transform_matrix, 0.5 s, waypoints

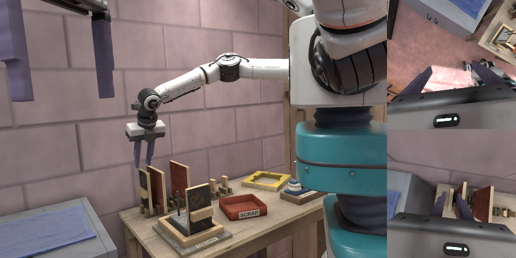R 672 -125 200, 36 -26 -90, -59 -81 0, 34. L 415 405 450, 0 0 -100, 0 -100 0, 128. Base. Camera 127 675 431, 38 -92 -12, -92 -37 -6
right matrix: 0.728 -0.585 0.357 0.672 -0.527 -0.811 -0.255 -0.125 0.439 -0.002 -0.899 0.200; gripper: 0.034
left matrix: 1.000 0.000 0.001 0.415 0.000 -1.000 0.000 0.405 0.001 0.000 -1.000 0.450; gripper: 0.128
base: 0.000 0.000 0.000

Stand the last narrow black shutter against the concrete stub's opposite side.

right matrix: 0.729 -0.585 0.355 0.672 -0.526 -0.811 -0.256 -0.125 0.438 -0.001 -0.899 0.144; gripper: 0.035
left matrix: 1.000 0.000 0.001 0.416 0.000 -1.000 0.000 0.405 0.001 0.000 -1.000 0.450
